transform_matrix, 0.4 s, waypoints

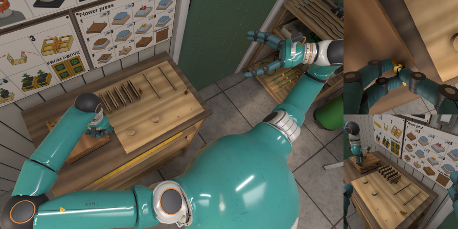R 317 -217 390, 66 67 -34, 74 -65 15, 126, tips 0 -75 146, 12 74 147, -12 74 147. L 439 297 88, 1 3 -100, -53 -85 -3, 0, tips 0 6 142, 12 -16 149, -12 -4 143. Base. Camera 83 292 892, 32 -31 -89, -54 -84 10
right matrix: 0.119 0.740 0.662 0.317 0.353 -0.655 0.668 -0.217 0.928 0.154 -0.339 0.390; gripper: 0.126; thumb: 0.000 -0.075 0.146; index: 0.012 0.074 0.147; middle: -0.012 0.074 0.147
left matrix: 0.846 -0.532 0.013 0.439 -0.532 -0.846 0.031 0.297 -0.006 -0.033 -0.999 0.088; gripper: 0.000; thumb: 0.000 0.006 0.142; index: 0.012 -0.016 0.149; middle: -0.012 -0.004 0.143
base: 0.000 0.000 0.000

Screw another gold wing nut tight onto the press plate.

right matrix: 0.119 0.740 0.662 0.317 0.353 -0.655 0.669 -0.217 0.928 0.154 -0.339 0.390
left matrix: 0.943 -0.332 0.004 0.440 -0.332 -0.943 0.025 0.293 -0.005 -0.025 -1.000 0.102; gripper: 0.014; thumb: 0.000 0.016 0.143; index: 0.012 -0.024 0.148; middle: -0.012 -0.013 0.144
base: -0.001 0.000 0.000
